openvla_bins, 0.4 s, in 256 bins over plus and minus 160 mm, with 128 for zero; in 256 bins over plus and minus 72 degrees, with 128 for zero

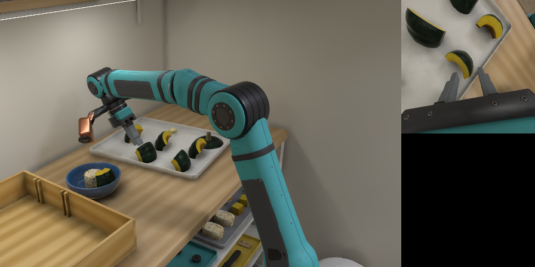R -214 27 1362, 46 86 20, 41 -1 -91, 40. Base. Camera 668, 1 -91 -42

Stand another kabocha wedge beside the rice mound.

130 134 129 128 129 128 92 128 128 128
